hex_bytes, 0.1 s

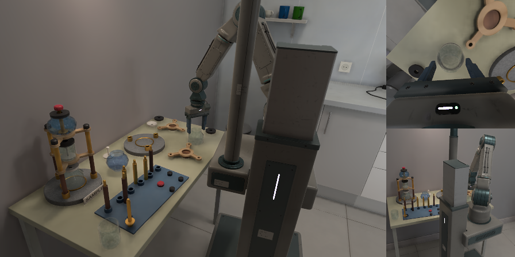R 38 550 1134, 0 100 -1, -84 0 -54, 74. Base. Camera 622, 2 44 90, 100 -4 0

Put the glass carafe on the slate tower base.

80080080080080080094F800800800
